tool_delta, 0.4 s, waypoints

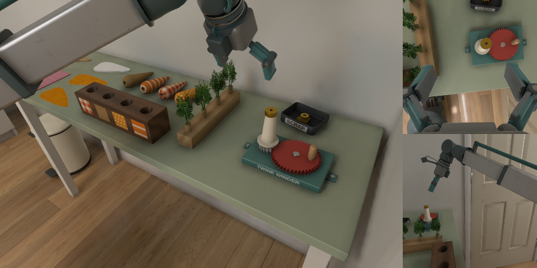R 72 243 496, 31 88 37, 77 0 -64, 96. Base. Camera 492, -4 63 77, 100 7 0

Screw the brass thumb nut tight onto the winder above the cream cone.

R500499497500502500500 B500500500
